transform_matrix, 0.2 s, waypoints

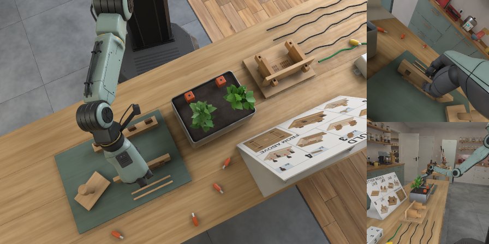R 777 -144 62, 0 0 -100, 97 25 0, 7, tips 21 45 147, 29 72 148, 5 71 146, -13 48 80. Camera 916 -11 904, -28 4 -96, 26 96 -4
matrix: -0.247 0.969 -0.001 0.777 0.969 0.247 -0.002 -0.144 -0.002 -0.001 -1.000 0.062; gripper: 0.007; thumb: 0.021 0.045 0.147; index: 0.029 0.072 0.148; middle: 0.005 0.071 0.146; ring: -0.013 0.048 0.080

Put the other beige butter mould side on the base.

matrix: -0.250 0.968 0.002 0.764 0.968 0.250 -0.003 -0.145 -0.003 0.001 -1.000 0.094; gripper: 0.000; thumb: 0.022 0.056 0.143; index: 0.027 0.067 0.147; middle: 0.005 0.065 0.143; ring: -0.014 0.048 0.079
